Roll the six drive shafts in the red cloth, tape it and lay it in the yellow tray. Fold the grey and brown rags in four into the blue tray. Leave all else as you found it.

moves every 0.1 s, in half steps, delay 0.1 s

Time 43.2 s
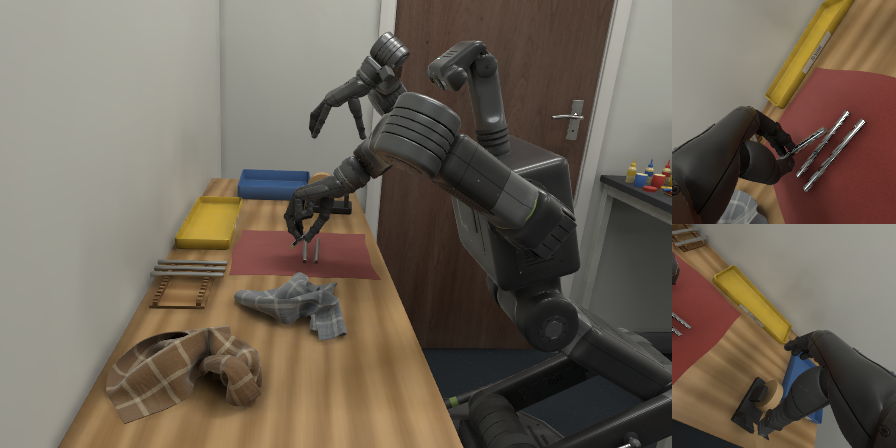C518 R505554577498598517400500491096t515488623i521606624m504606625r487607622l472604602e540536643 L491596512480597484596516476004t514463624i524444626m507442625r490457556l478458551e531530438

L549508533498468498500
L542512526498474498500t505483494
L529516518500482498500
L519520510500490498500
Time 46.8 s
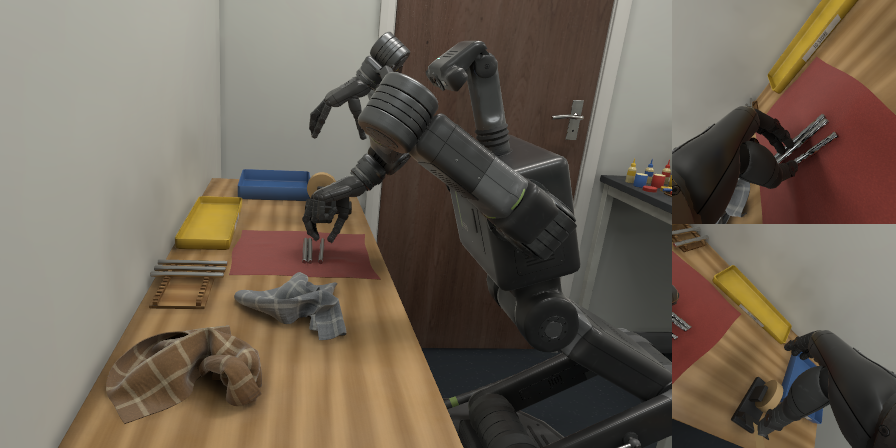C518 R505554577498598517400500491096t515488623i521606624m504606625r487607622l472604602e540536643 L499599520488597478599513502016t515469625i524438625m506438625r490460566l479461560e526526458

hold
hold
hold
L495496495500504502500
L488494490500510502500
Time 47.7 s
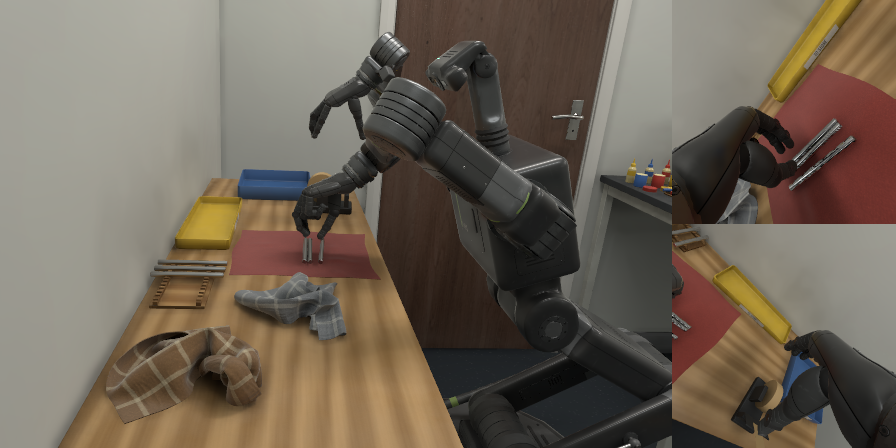C518 R505554577498598517400500491096t515488623i521606624m504606625r487607622l472604602e540536643 L493596517484597481598514489015t515468625i524438625m506438625r490460566l479461560e528527449

L453490467502532502500e519522428
L455490469502532502500
L455490469502532502500
L453492469502532502500
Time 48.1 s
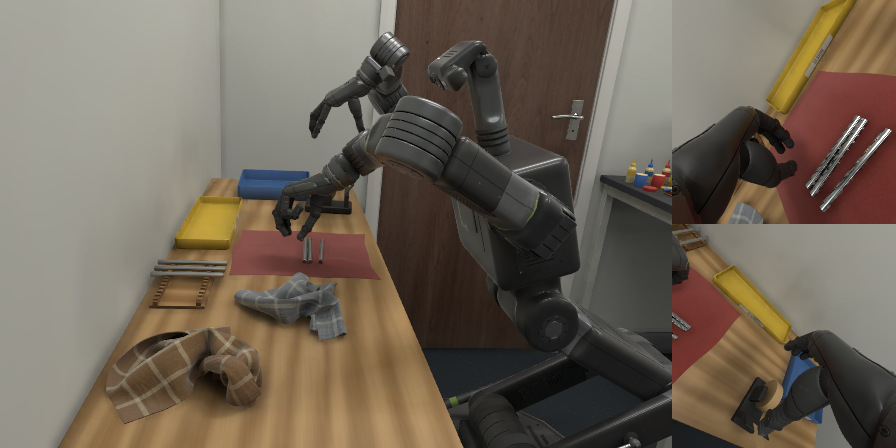C518 R505554577498598517400500491096t515488623i521606624m504606625r487607622l472604602e540536643 L483595510479597486593515466015t515468625i524438625m506438625r490460566l479461560e532532435

L453492467502532502500
L453490467502532502500
L453490467502532502500e519520463
L453490467502534502500
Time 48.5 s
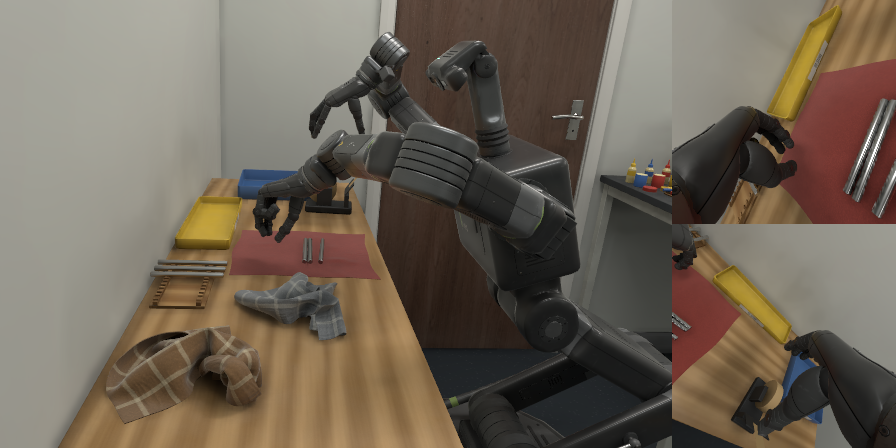C518 R505554577498598517400500491096t515488623i521606624m504606625r487607622l472604602e540536643 L473593504476597492583516446015t515468625i524438625m506438625r490460566l479461560e536538423

L455490469501534504500
L453492469501532504500
L453490469502532502500
L453490467502532502500
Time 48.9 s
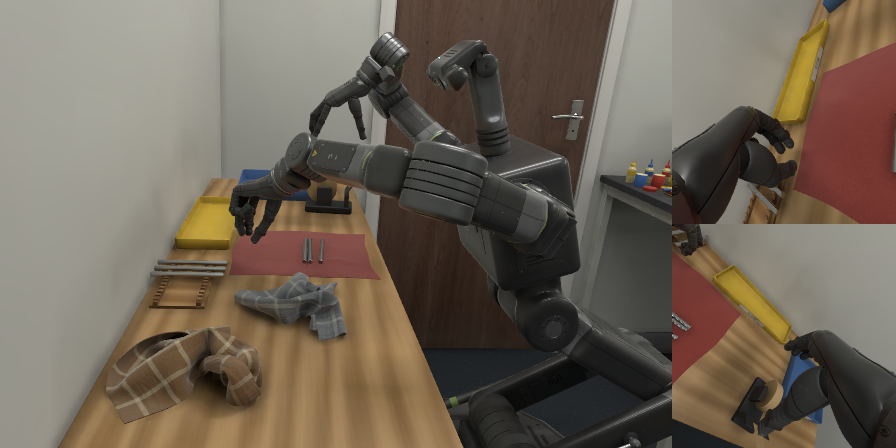C518 R505554577498598517400500491096t515488623i521606624m504606625r487607622l472604602e540536643 L462592498473596499567518428015t515468625i524438625m506438625r490460566l479461560e538543418

L455492467502532502500
L456496465501534504500
L462502463502534502500
L465506459502534502500
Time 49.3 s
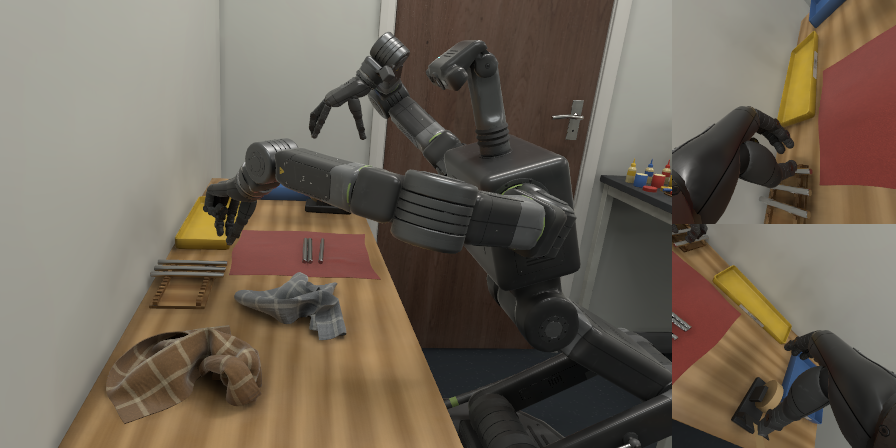C518 R505554577498598517400500491096t515488623i521606624m504606625r487607622l472604602e540536643 L453591491472596507549520415015t515468625i524438625m506438625r490460566l479461560e536551416

L467510459502532502500
L469512458504532503500
L469512456504532503500e471532525
L469512456502532502500e467524537
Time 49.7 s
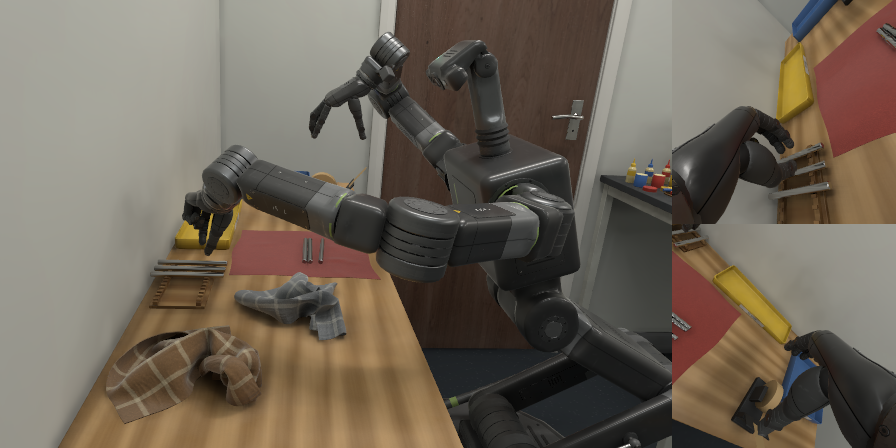C518 R505554577498598517400500491096t515488623i521606624m504606625r487607622l472604602e540536643 L446594482474595516528523407015t515468625i524438625m506438625r490460566l479461560e532562418

L469512460502530502500e461520548
L472512464502528502500e459516556
L481520472502522500500e466514551
L489522482502514500500
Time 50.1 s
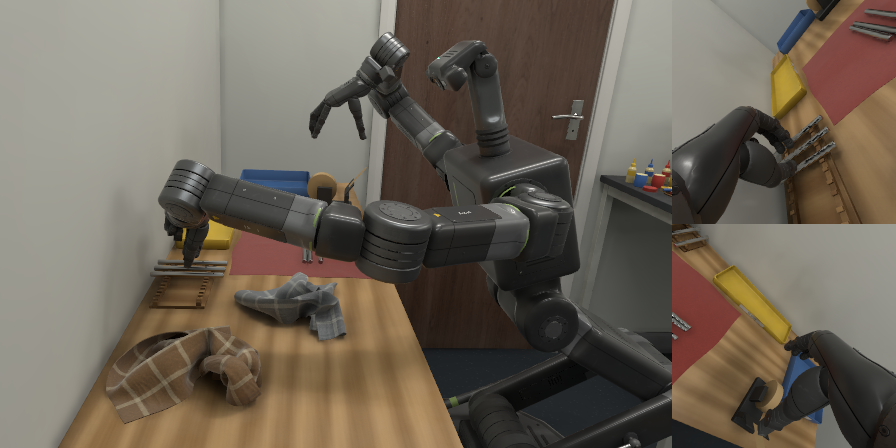C518 R505554577498598517400500491096t515488623i521606624m504606625r487607622l472604602e540536643 L439597475477595522507525403015t515468625i524438625m506438625r490460566l479461560e525566426

L496522491500506502500
L501518496
L502516498
L502516498500500500500
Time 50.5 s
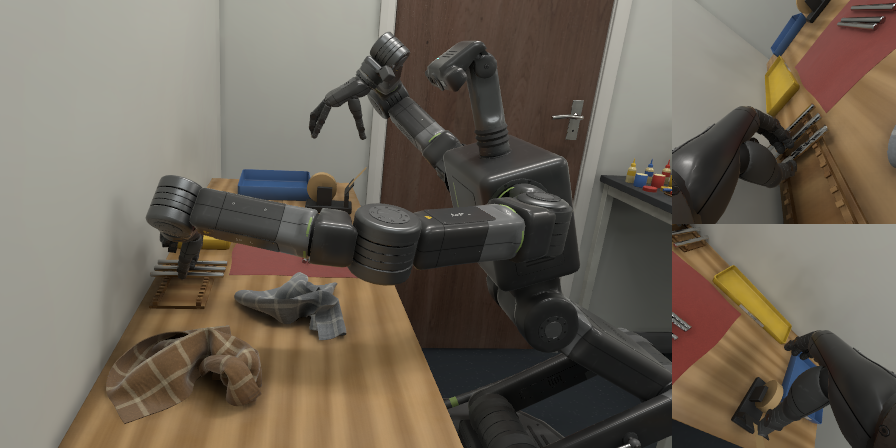C518 R505554577498598517400500491096t515488623i521606624m504606625r487607622l472604602e540536643 L438602473477594524503525403015t515468625i524438625m506438625r490460566l479461560e522568430

L502510500
L502506500
hold
Lt501500500
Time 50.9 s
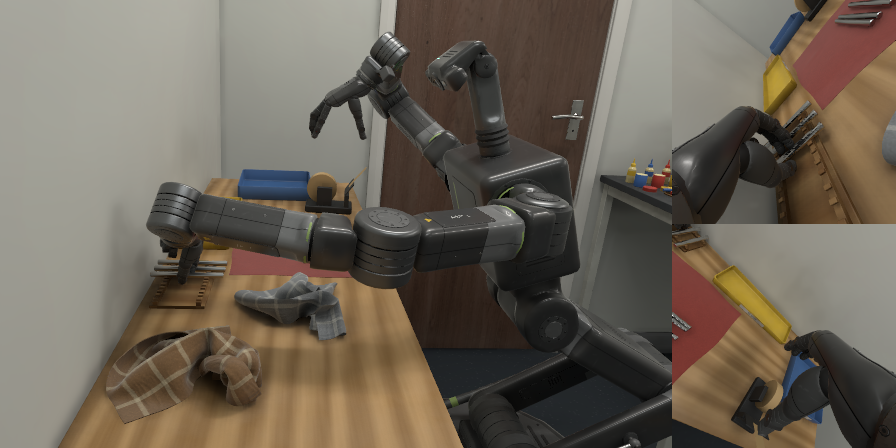C518 R505554577498598517400500491096t515488623i521606624m504606625r487607622l472604602e540536643 L438603473477594524503525403015t514468625i524438626m506438625r490460566l479461560e522570430

hold
Lt501501500
Lt501497500i500503500m500502500
Lt501495500i500505500m500505500
Li500506500
Lt500496500i500500499m500505500
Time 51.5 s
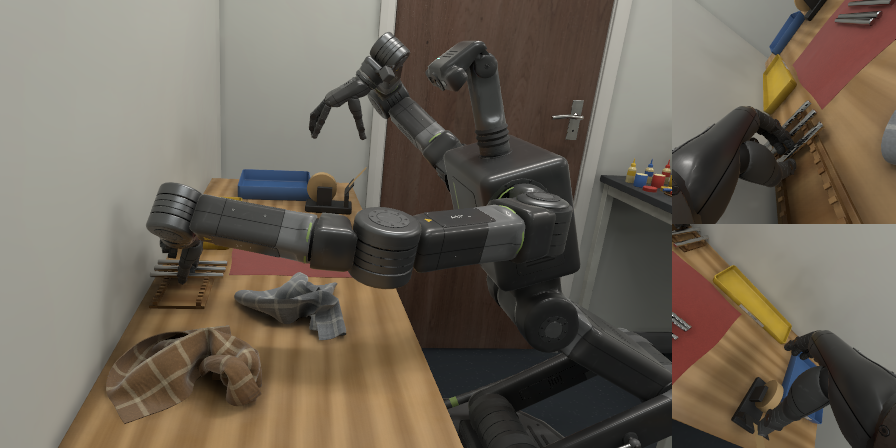C518 R505554577498598517400500491096t515488623i521606624m504606625r487607622l472604602e540536643 L438604473477594524503525403010t515465624i524440626m506440625r490460566l479461560e522570430

Lt500499500i499503499m500501500
Lt501493497i499505498m500503498r500500499l500500499
Lt501487495i498509498m499506497r500500497l500500497
Lt502483494i498510497m499508496l501500497
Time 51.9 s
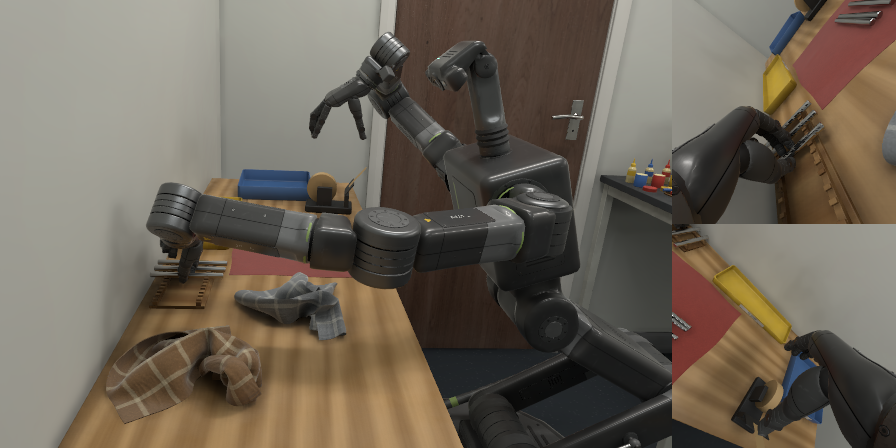C518 R505554577498598517400500491096t515488623i521606624m504606625r487607622l472604602e540536643 L438604473477594524503525403007t515463624i524441626m507442625r490460566l479461559e522570430

Lr500500497
Lr500500497l501499497
Lt502485494
Lr500500497
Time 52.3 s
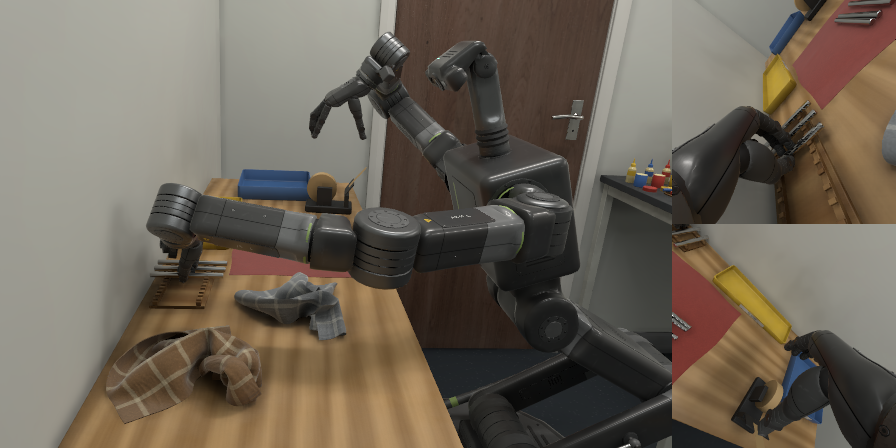C518 R505554577498598517400500491096t515488623i521606624m504606625r487607622l472604602e540536643 L438604473477594524503525403005t515462624i524442626m506442625r490460562l479461556e522570430

Lr500499497l500500498
hold
L502496500r500499497l500500498
L502490500
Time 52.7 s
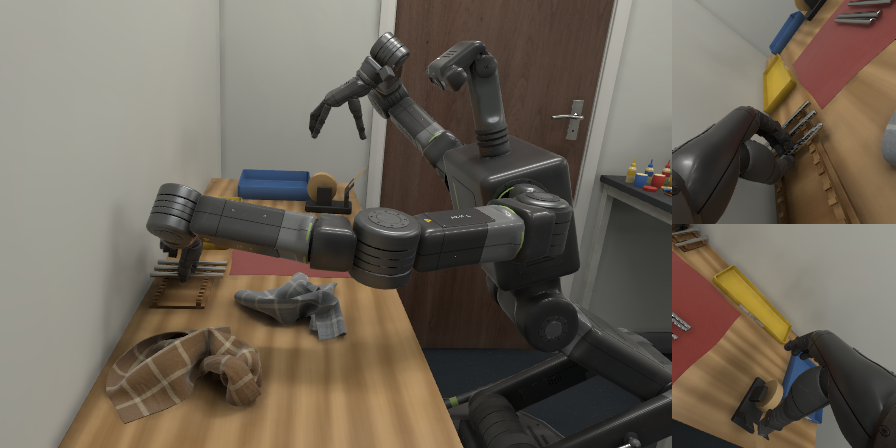C518 R505554577498598517400500491096t515488623i521606624m504606625r487607622l472604602e540536643 L438604473477594524503525403004t515462624i524442626m506442625r490459559l479460553e522570430

L504480501
L506470503r500499499l500499499
L511460508
L516454513500498500500
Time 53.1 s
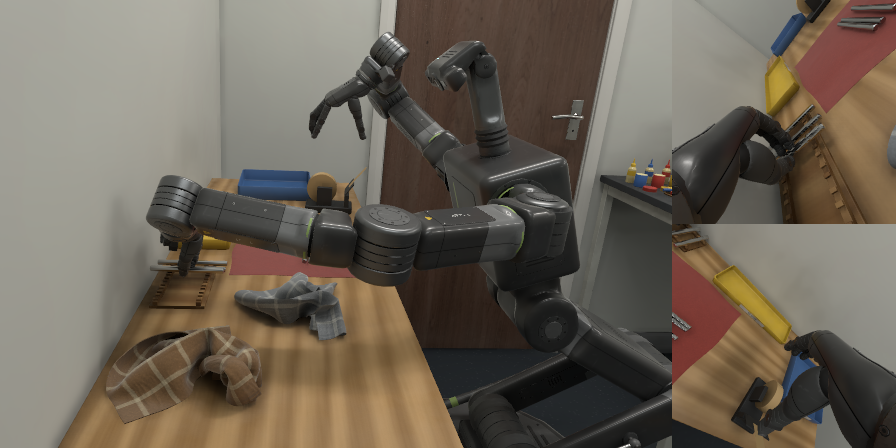C518 R505554576498598517400500491096t515488623i521606624m504606625r487607622l472604602e540536643 L438600473477594524503525403005t515462624i524442626m506442625r490459557l479460552e522569430

L521458520498490500500r499499499l500499499
L525466529498484500500e525478466
L530478538498476500500
L533486541498472498500
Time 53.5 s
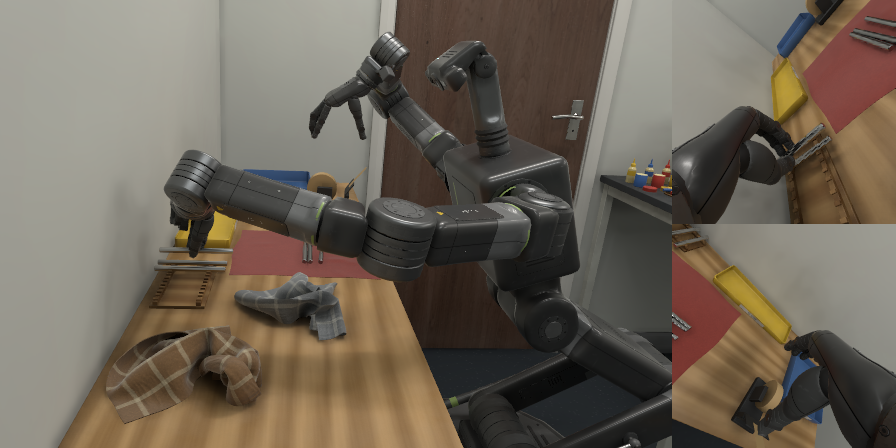C518 R505554577498598517400500491096t515488623i521606624m504606625r487607622l472604602e540536643 L442593478476595521511524403005t515462624i524442626m506442625r490458556l478458551e526565425

L534492545498468500500
L534492545498468500500
L534492545498468500500
L534492545498468498500e520450493
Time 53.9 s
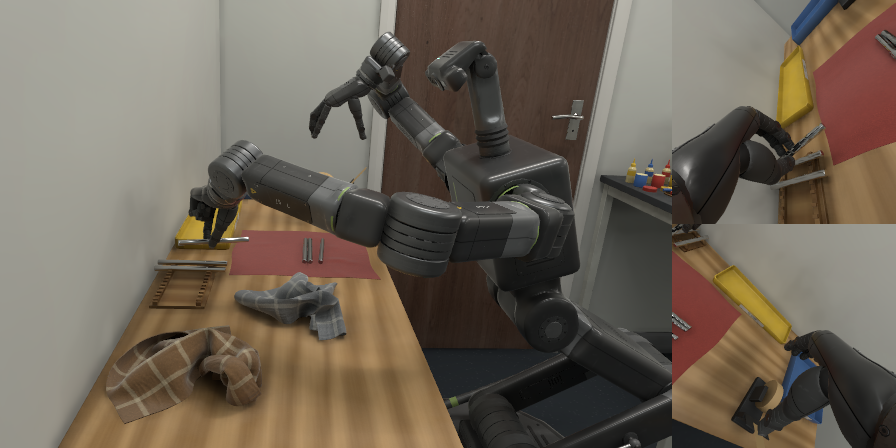C518 R505554577498598517400500491096t515488623i521606624m504606625r487607622l472604602e540536643 L449591487473595513533522408005t515462624i524442626m506442625r489458556l478458551e532560418

L538494546498466498500e516442501
L541494542498466500500
L546500537498468498500
L551500532500468498500
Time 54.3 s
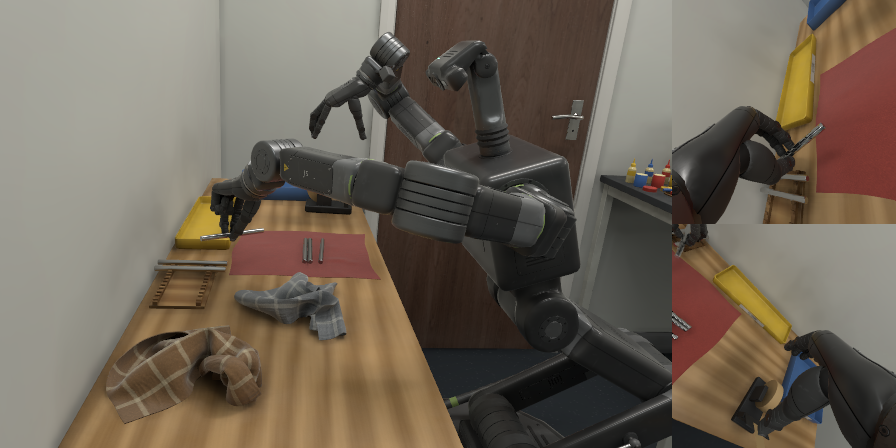C518 R505554577498598517400500491096t515488623i521606624m504606625r487607622l472604602e540536643 L456591496471596504554520418005t515462624i524442626m506442625r489458556l478458551e536548417

L556504529500468498500
L558506529498468498500
L556508529499466496500e499462526
L556506529500466498500e497464530
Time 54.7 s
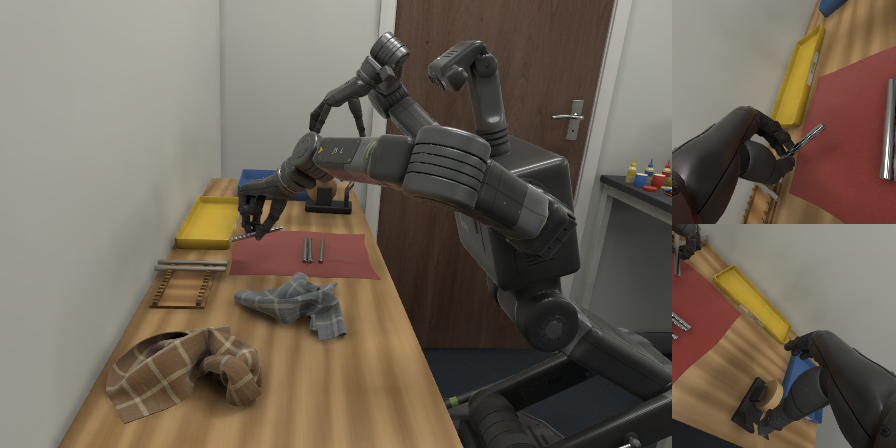C518 R505554577498598517400500491096t515488623i521606624m504606625r487607622l472604602e540536643 L468592502472596497571518432005t515462624i524442626m506442625r489458556l478458551e539538420

L556504527500466498500e492472531
L556504527500466498500e485478538
L556506527498466498500e482476545
L556506529498468498500t501485495r500499500e482470554
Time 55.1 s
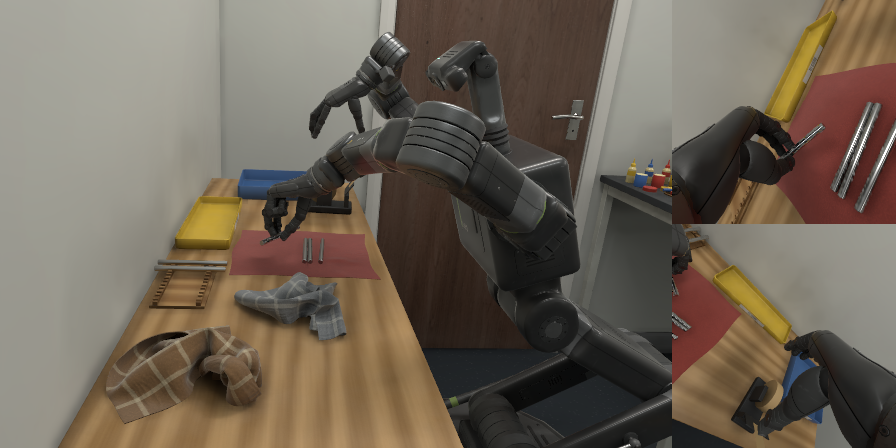C518 R505554577498598517400500491096t515488623i521606624m504606625r487607622l472604602e540536643 L479594507475596491585517451005t515462624i524442626m506442625r489458556l478458551e538532426

L558506529498468498500
L558506529500468498500
L558506527500466498500
L556508527499466496500
